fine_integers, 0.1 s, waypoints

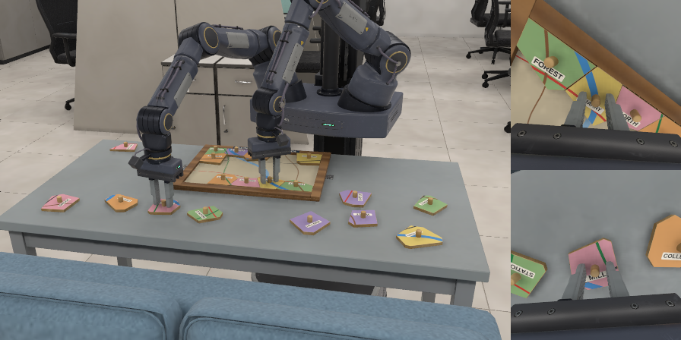R 665 -238 802, -1 0 -100, 1 -100 0, 29. L 443 -28 809, 0 0 -100, 67 -74 0, 27. Base. Camera 1714 516 1450, -83 -38 -41, -41 91 -2
66540,-23752,80202,-31402,-195,87,2899,44271,-2800,80896,-29293,-11296,-55,2696,0,0,0

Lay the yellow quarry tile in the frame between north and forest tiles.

66513,-23744,80260,-31433,-278,74,899,44286,-2810,80937,-29322,-11347,4,3147,17,10,-1
